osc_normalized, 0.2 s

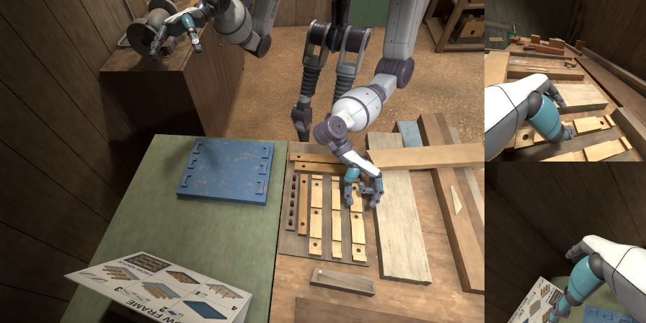R 650 -262 482, 80 50 -33, 53 -85 -1, 119, tips 21 -14 152, 30 130 154, 6 130 154. L 634 384 85, 63 27 -73, 39 -92 -1, 28, tips 21 -25 154, 22 -91 154, 9 -55 93. Camera 1134 376 892, -44 -42 -79, -55 82 -13

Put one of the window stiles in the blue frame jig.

[0.000, 0.000, 0.000, 0.000, 0.000, 0.000, -1.00, 0.000, 0.000, 0.000, 0.000, 0.000, 0.000, 0.000, 0.000, 0.000, -0.006, -0.016, -0.170, -0.010, 0.003, -0.012, 0.52, 0.000, 0.000, 0.000, 0.000, 0.000, 0.000, 0.000, 0.000, 0.000]
